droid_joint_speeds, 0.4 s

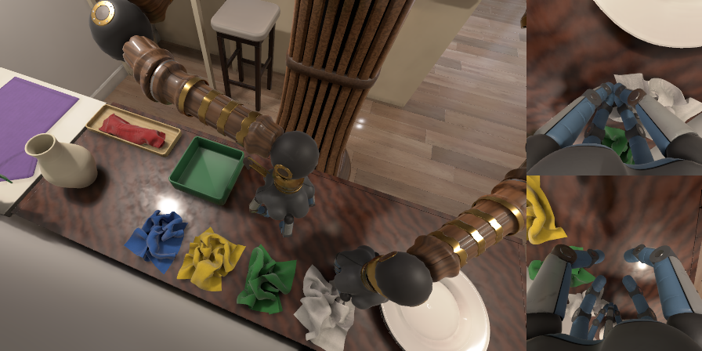R joints 26 67 -100 101 65 -85 -39, 585 16 109, 0 0 -100, -46 89 0, 53, tips 0 -36 179, 36 0 179, 0 36 179, -36 0 179. L joints 48 55 -93 86 61 -88 -73, 666 232 35, -11 -5 -99, 38 92 -9, 2, tips 0 10 183, 12 0 184, 0 -11 184, -12 0 183. Torso joints 453. Base. Camera 818 41 745, -44 -15 -88, -36 93 2

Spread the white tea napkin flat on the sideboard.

[0.00, 0.00, 0.00, 0.00, 0.00, 0.00, 0.00, 0.73, 0.000, 0.000, 0.000, 0.000, 0.000, 0.000, 0.000, 0.000, 0.000, 0.000, 0.000, 0.000, 0.06, 0.01, -0.02, 0.07, -0.01, 0.00, -0.03, 1.00, 0.000, 0.011, -0.001, 0.010, 0.002, -0.002, 0.000, -0.009, -0.001, -0.008, -0.001, -0.004, 0.000, 0.000, 0.000, 0.000]
